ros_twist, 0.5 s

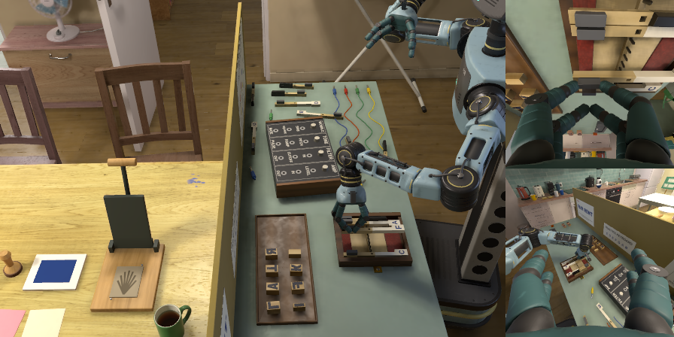R 361 88 483, 29 87 -39, 94 -33 -4, 112, tips 19 -66 131, 19 66 131, -19 66 131, -19 -66 131. L 411 471 90, -11 43 -90, -98 -21 2, 26, tips 19 20 131, 19 -22 131, -19 -7 127, -19 8 127. Base. Camera 417 1523 1264, 19 -72 -67, -97 -22 -4

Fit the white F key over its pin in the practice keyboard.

right_twist: {linear: {x: 0.000, y: 0.000, z: 0.000}, angular: {x: 0.00, y: 0.00, z: 0.00}}
right_gripper: {position: 0.112}
right_thumb: {thumb_x: 0.000, thumb_y: 0.000, thumb_z: 0.000}
right_index: {index_x: 0.000, index_y: 0.000, index_z: 0.000}
right_middle: {middle_x: 0.000, middle_y: 0.000, middle_z: 0.000}
right_ring: {ring_x: 0.000, ring_y: 0.000, ring_z: 0.000}
left_twist: {linear: {x: 0.000, y: -0.002, z: -0.008}, angular: {x: 0.01, y: 0.02, z: 0.00}}
left_gripper: {position: 0.011}
left_thumb: {thumb_x: 0.000, thumb_y: 0.000, thumb_z: 0.000}
left_index: {index_x: 0.000, index_y: 0.000, index_z: 0.000}
left_middle: {middle_x: 0.000, middle_y: 0.000, middle_z: 0.000}
left_ring: {ring_x: 0.000, ring_y: 0.000, ring_z: 0.000}
cmd_vel: {linear: {x: 0.000, y: 0.000}, angular: {z: 0.000}}
